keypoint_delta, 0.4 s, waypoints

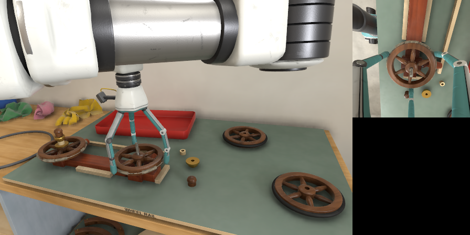R -123 343 563, -1 100 0, 69 1 72, 143, tips 0 -77 200, 68 39 200, -67 39 200. Base. Camera 415, -2 38 92, 100 6 0

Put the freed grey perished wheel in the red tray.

R500437501511500510490500489t500519502i475486502m524486502 B500500500
